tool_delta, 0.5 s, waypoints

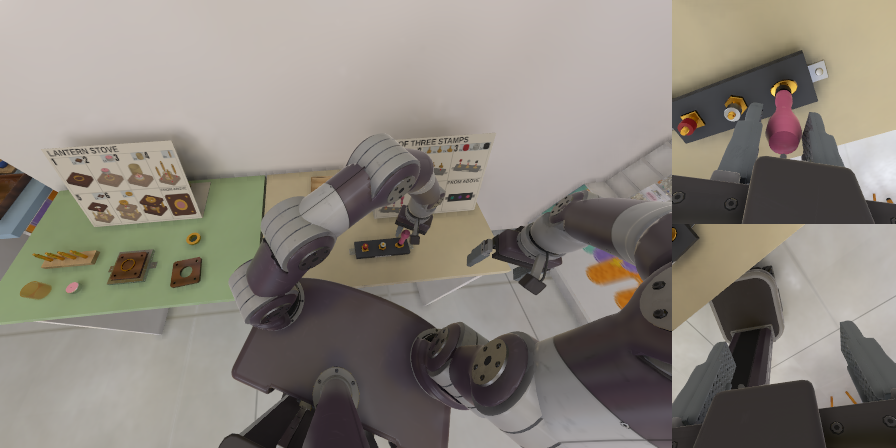R 373 506 178, 1 100 1, 94 0 -33, 94. L 235 677 351, 1 100 0, 90 -1 -43, 37. Base. Camera 782, 0 87 50, 100 0 0

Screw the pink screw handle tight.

R500500500500500500500 L500500500500500491480 B500500500
